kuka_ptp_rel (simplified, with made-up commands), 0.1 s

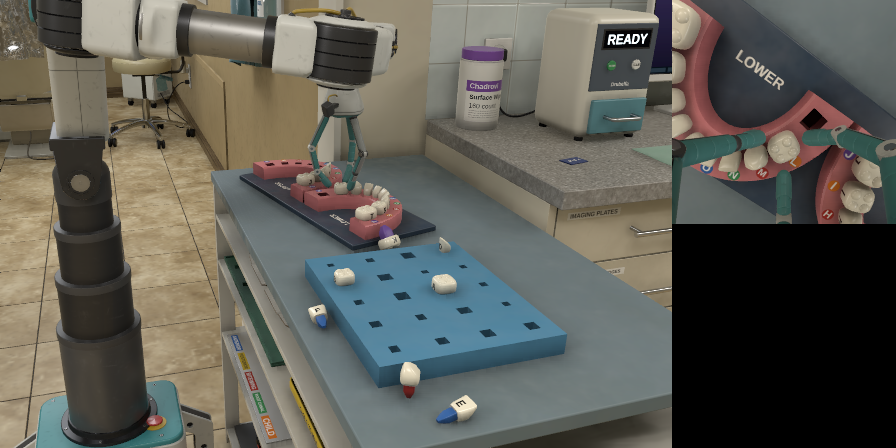R joints 85 25 -91 90 -96 86 134, 513 -6 67, 0 0 -100, -35 94 0, 41, tips 0 -27 199, 23 14 199, -23 13 200. Torso joints 360. Base. Camera 66 -1328 527, 29 88 -37, 95 -31 2

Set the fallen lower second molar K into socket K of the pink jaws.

PTP_REL {A1 -0.12, A2 3.92, A3 0.51, A4 0.64, A5 1.46, A6 -0.82, A7 -2.87}
GRIP(43.3)
SET_thumb({thumb_x 0.0, thumb_y -1.9, thumb_z 1.0})
SET_index({index_x 1.5, index_y 0.3, index_z 1.0})
SET_middle({middle_x -1.8, middle_y 1.1, middle_z 0.1})
